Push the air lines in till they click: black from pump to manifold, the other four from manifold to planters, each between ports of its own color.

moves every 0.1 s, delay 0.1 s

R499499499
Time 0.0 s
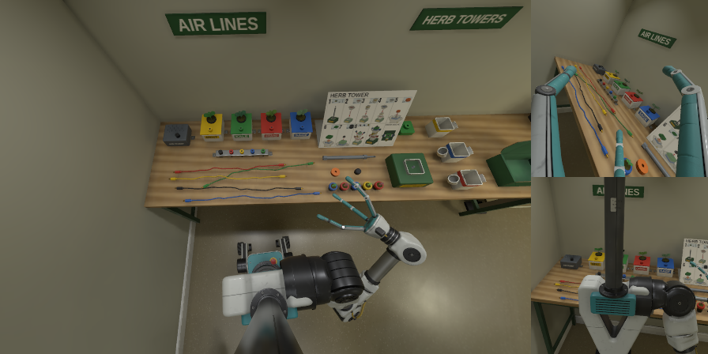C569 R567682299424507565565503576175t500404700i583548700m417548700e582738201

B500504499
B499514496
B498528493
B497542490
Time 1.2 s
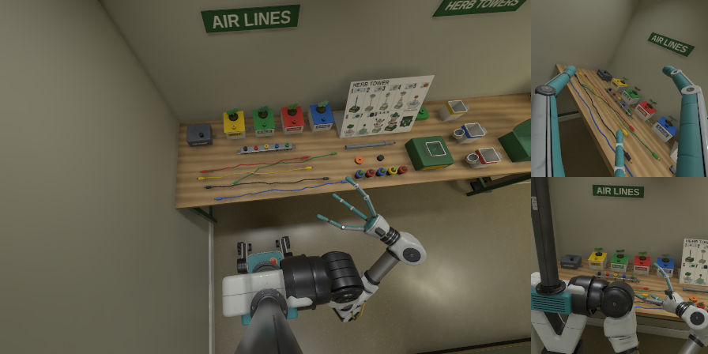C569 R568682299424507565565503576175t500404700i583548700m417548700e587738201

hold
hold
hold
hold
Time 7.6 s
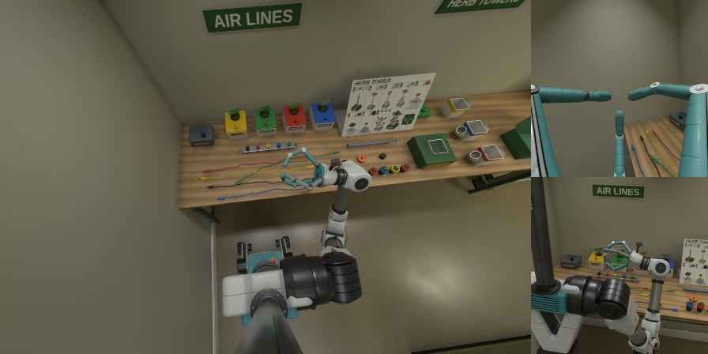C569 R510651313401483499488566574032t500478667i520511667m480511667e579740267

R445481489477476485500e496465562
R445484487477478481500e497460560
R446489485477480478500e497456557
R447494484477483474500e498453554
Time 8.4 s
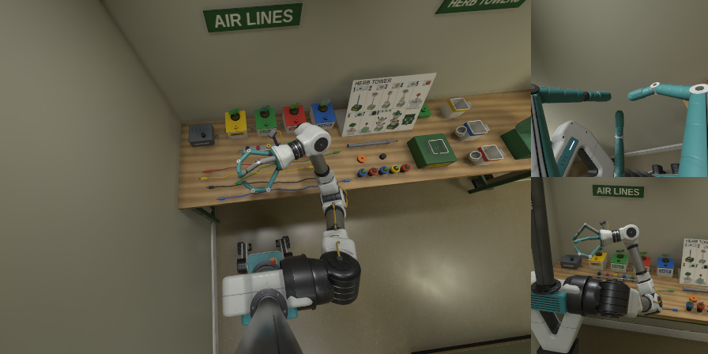C569 R477646303410511457500597526032t500478667i520511667m480511667e577712307

R465518491482502462500e501439534
R470521494484507462500e502438530
R476524497487511462500e502437525
R481525501489514462500e502436521
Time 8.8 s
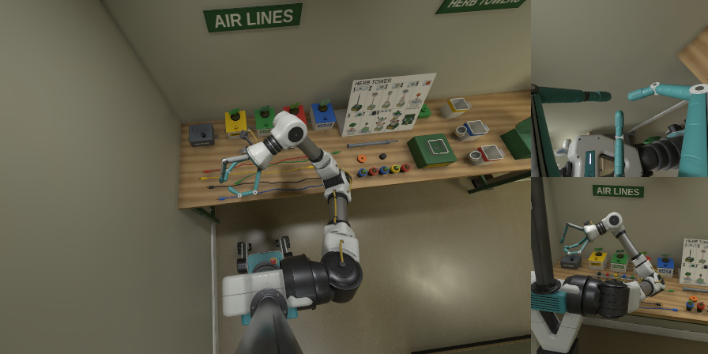C569 R465652299422537449540592504032t500478667i520511667m480511667e576691319

R486526505491517462500e502436517
R492525510493520464500e502437513
R497525515495523465500e503439509
R502523519496525468500e503440505
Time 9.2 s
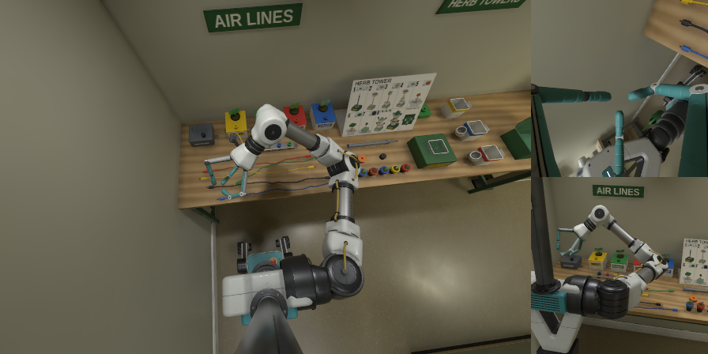C569 R460664300438565455577561481032t500478667i520511667m480511667e576670326

R506520522497527470500e504442501
R509518525499528472500e505445498
R513515527500529474500e504448496
R516512529501529477500e506450493
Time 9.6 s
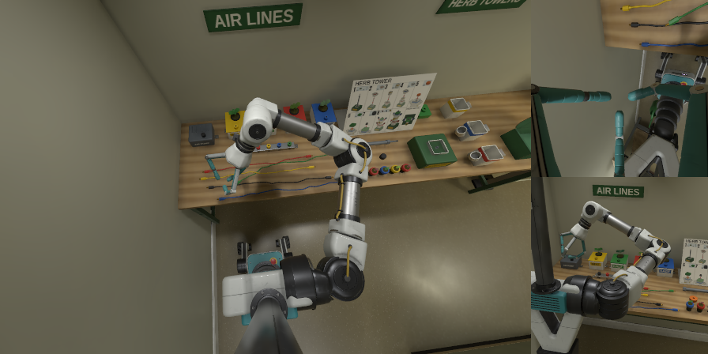C569 R462672307451581466585533458032t500478667i520511667m480511667e577650327

R518509530502529479500e505454492
R520505530503528482500e507457490
R520503529504527484500e504461490
R520500528504525486500e505464489
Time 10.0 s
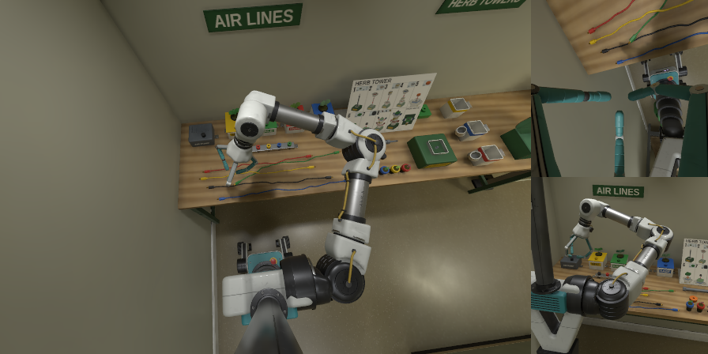C569 R470677320468593482570511429032t500478667i520511667m480511667e578634325

R520499525504523487500e504467489
R520497523503522489500e505471489
R518496520503520491500e504476490
R517495518503517493500e503480491
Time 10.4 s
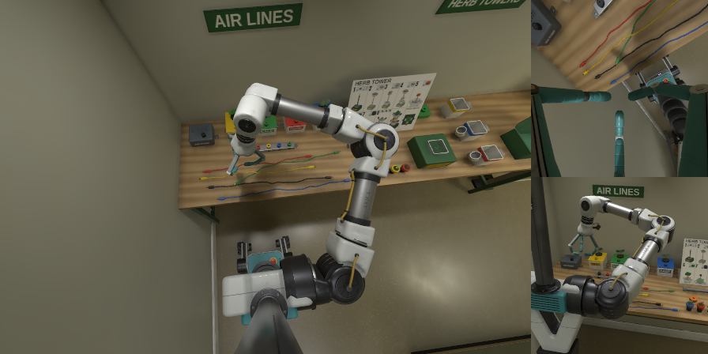C569 R477678330479597493548505413032t500478667i520511667m480511667e579622321

R514495515504514494500e505484492
R512496512503512495500e503486493
R509496509502509496500
R505497505502506498500
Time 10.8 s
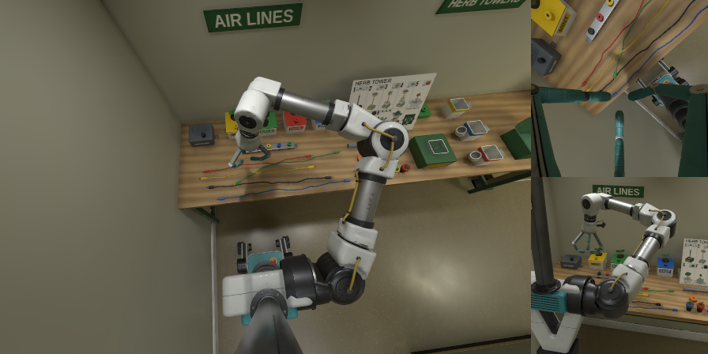C569 R483677335485599499534505406032t500478667i520511667m480511667e580616318

R502498502501503499500
hold
hold
hold
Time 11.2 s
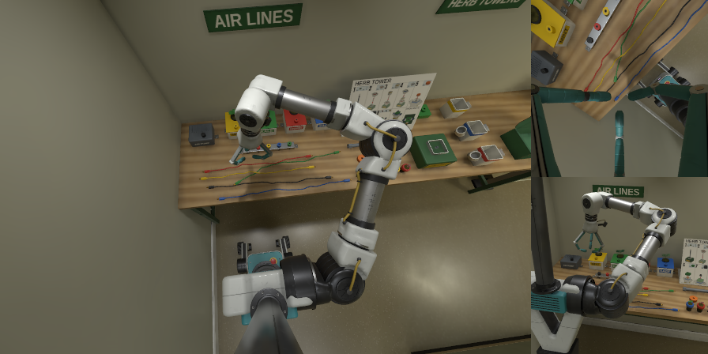C569 R485677338487599502527505404032t500478667i520511667m480511667e580614317

R492501500
R484504501
R469510503
R456514505
R442519507
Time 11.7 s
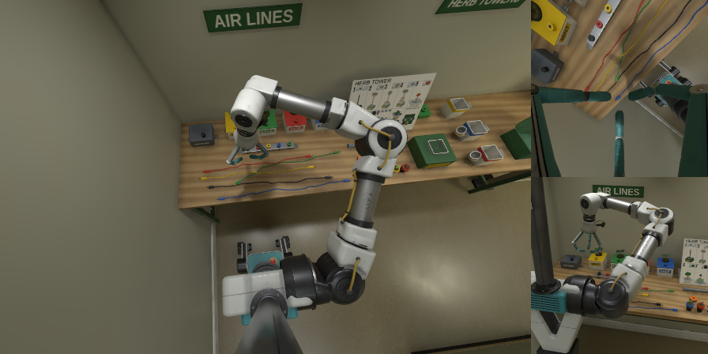C569 R482678338487599502527505404032t500478667i520511667m480511667e576615319

R432521508
R426523509
R424524509501500500500
R425525509e427514501
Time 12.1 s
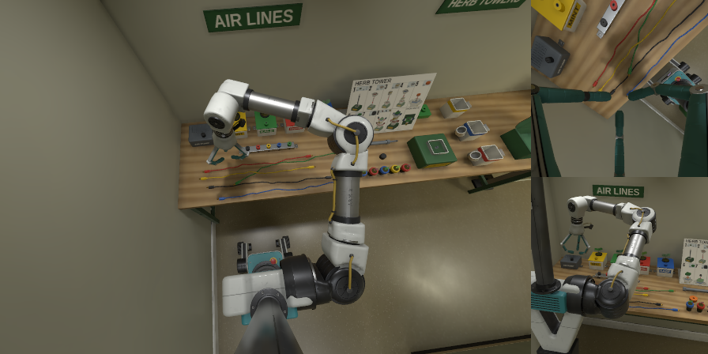C569 R463684341488599501527505404032t500478667i520511667m480511667e556617323

R428526508
R434526507
R442527506
R454525505
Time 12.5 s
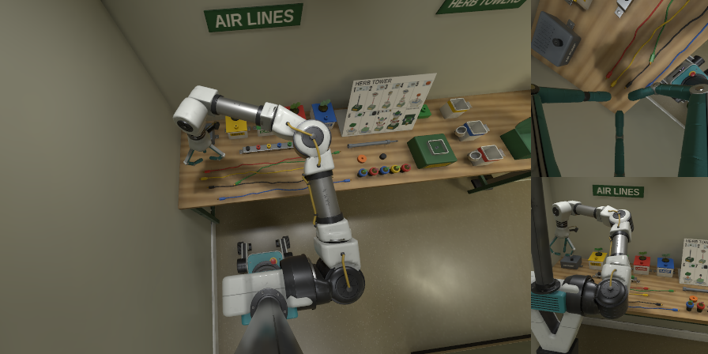C569 R437694345488599501528505404032t500478667i520511667m480511667e532623323

R466522504
R479517502
R488512501
hold
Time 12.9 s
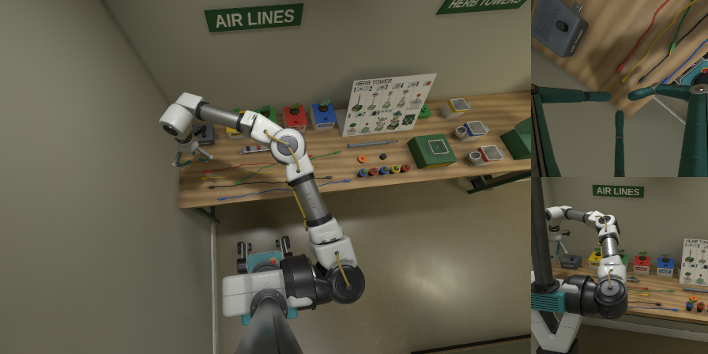C569 R425701346488599502527505404032t500478667i520511667m480511667e519629320

hold
hold
hold
R500502499
R500508499e499512504
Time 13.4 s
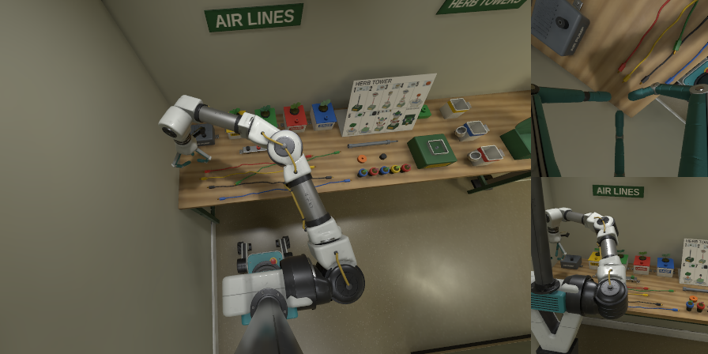C569 R423704347488599502527505404032t500478667i520511667m480511667e518630320

R500517499e500522508
R500526500499501500500e500531511
R500530500e500533512
R500527500e499530512
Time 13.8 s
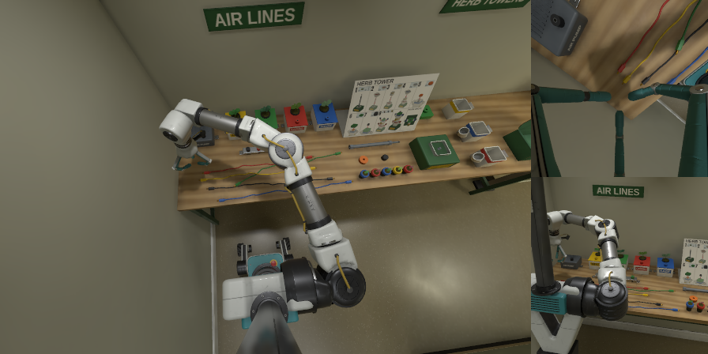C569 R423705343488599502527505404032t500478667i520511667m480511667e519632319

R499525498e500529512
R499524499e500529512
R499522499e500527512
R500521499e500527513
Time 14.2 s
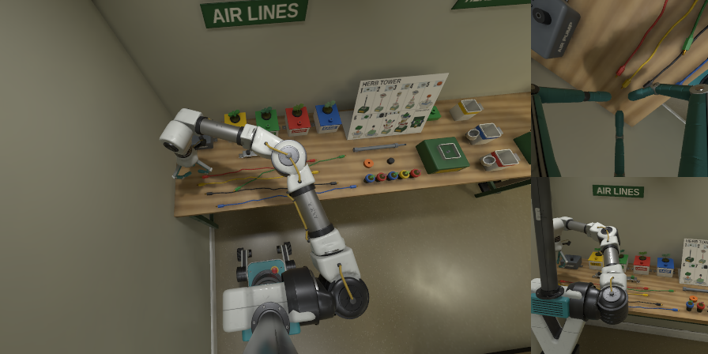C569 R424706335488599501526505404032t500478667i520511667m480511667e520634314

R500523498e500529514
R500525499e500531514
R499522499e500528513
R499520499e500527513
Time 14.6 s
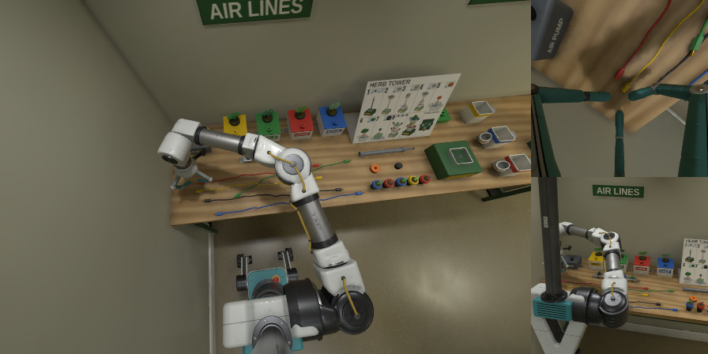C569 R426705322488599501526505404032t500478667i520511667m480511667e523633306

R500518498e500527513
R500515498e500525513
R500507498501500500500e500519511
hold
